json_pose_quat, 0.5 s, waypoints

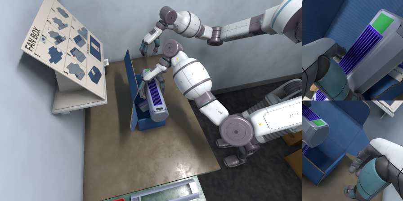R 745 -419 210, 8 3 -100, 94 32 9, 34, tips 21 31 153, 30 85 154, 6 86 154. L 771 -98 186, -3 37 -93, -100 -8 1, 80, tips 22 -9 153, 30 -108 155, 6 -111 155. Base. Camera 840 462 846, -6 -61 -79, -99 13 -3
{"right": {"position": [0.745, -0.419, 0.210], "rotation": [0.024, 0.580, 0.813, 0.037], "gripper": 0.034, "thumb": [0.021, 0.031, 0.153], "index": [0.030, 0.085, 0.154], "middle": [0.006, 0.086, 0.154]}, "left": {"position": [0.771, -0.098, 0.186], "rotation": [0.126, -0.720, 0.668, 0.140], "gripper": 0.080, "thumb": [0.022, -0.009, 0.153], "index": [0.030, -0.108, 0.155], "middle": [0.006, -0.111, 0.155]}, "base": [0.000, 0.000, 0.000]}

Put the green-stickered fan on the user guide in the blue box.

{"right": {"position": [0.745, -0.419, 0.211], "rotation": [0.024, 0.580, 0.813, 0.038], "gripper": 0.035}, "left": {"position": [0.800, -0.165, 0.181], "rotation": [0.126, -0.722, 0.666, 0.139], "gripper": 0.066, "thumb": [0.022, -0.048, 0.147], "index": [0.029, -0.082, 0.152], "middle": [0.006, -0.095, 0.153]}}
